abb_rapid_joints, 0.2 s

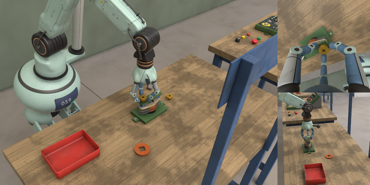R joints -5 15 95 0 59 165, 476 46 108, 0 1 -100, -94 -34 -1, 36, tips 0 -26 147, 23 13 147, -23 13 147. Torso joints 190. Base. Camera 971 -649 791, -47 63 -61, 78 62 5
MoveAbsJ [-5.2,15.5,94.9,-0.4,58.8,165.2], vmax, fine, tool0;
g_MoveTo 36.0;
Set_thumb [0.0,-25.9,147.0];
Set_index [22.8,12.7,146.9];
Set_middle [-22.6,13.1,146.7];
Set_torso [190.0];
Set_base [0.0,0.0,0.0];

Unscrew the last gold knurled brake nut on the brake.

MoveAbsJ [-5.2,15.7,95.2,-0.5,58.2,165.1], vmax, fine, tool0;
g_MoveTo 24.3;
Set_thumb [0.0,-20.1,147.0];
Set_index [17.8,9.7,146.9];
Set_middle [-17.6,10.1,146.7];
Set_base [0.1,0.0,0.0];
